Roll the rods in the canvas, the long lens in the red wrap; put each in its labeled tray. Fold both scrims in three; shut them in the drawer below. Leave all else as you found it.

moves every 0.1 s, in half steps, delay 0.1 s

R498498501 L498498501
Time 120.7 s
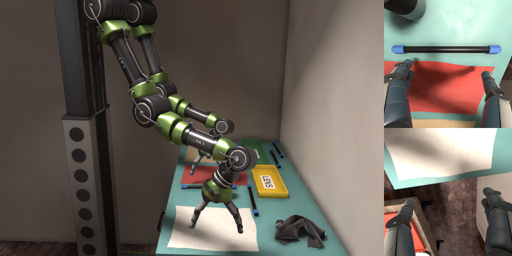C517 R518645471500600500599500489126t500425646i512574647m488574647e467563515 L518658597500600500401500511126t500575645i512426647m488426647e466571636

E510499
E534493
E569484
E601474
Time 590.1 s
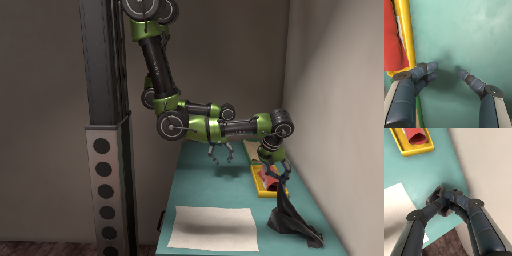C517 R581624518550584522584460463000t500491646i512501646m488503647e482572506 L537649614524597498403524506039t500529645i512473647m488472647e456573618

R496420499526520478500
R496420499532522485500
R498420500534522489500
R496418501537522492500
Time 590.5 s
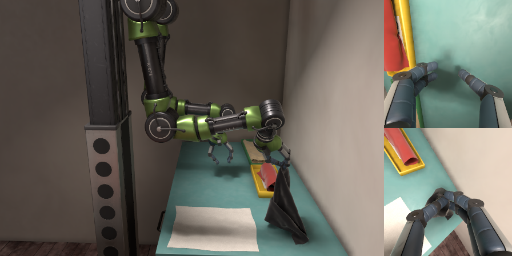C517 R581610518561574528574459447000t500492646i512501646m488503647e475573506 L537649614524597498403524506039t500529645i512473647m488472647e457573618

R496418501537522492500
R494416501538522494500
R495416503535522493500
R495414505535522493500
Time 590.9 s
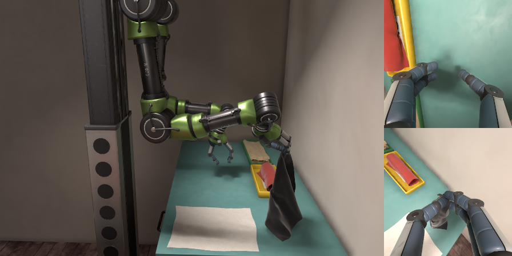C517 R581596518568565534564470430000t500492646i512501646m488503647e472574506 L537649614524597498403524506039t500529645i512473647m488472647e457573618

R493414508535522493500
R491414508538524494500
R490414510538524494500
R490412510537522492500
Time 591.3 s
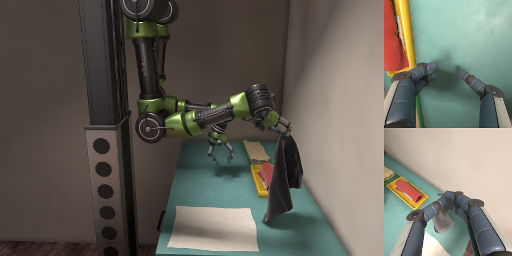C517 R580581519575555537553484417000t500492646i512501646m488503647e468574506 L537649614524597498403524506039t500529645i512473647m488472647e457573618

R490414512535522493500
R490428510529518494500
R492446510523514495500
R495468505
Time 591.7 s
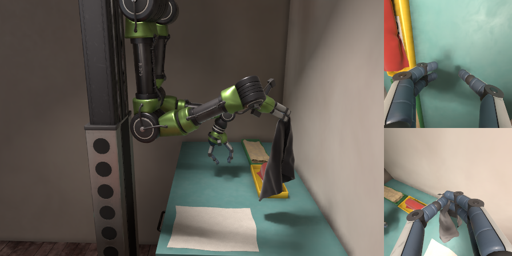C517 R579569521581546537543498410000t500492646i512501646m488503647e464574508 L537649614524597498403524506039t500529645i512473647m488472647e457573618

hold
R498494500
hold
hold
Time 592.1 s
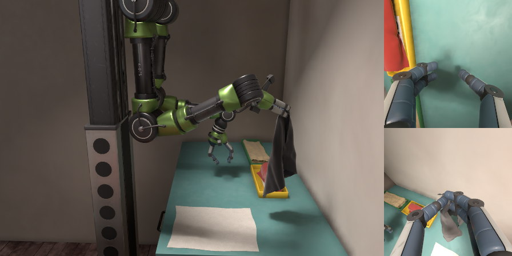C517 R579567521581544537542500409000t500492646i512501646m488503647e464574508 L537649614524597498403524506039t500529645i512473647m488472647e457573618

hold
hold
hold
hold
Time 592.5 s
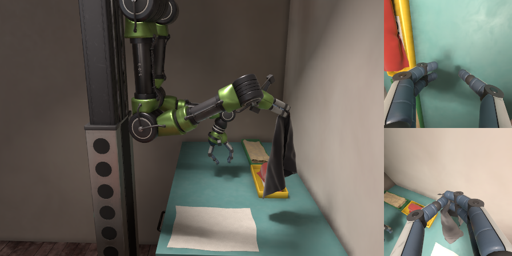C517 R579567521581544537542500409000t500492646i512501646m488503647e464574508 L537649614524597498403524506039t500529645i512473647m488472647e457573618

hold
hold
hold
hold
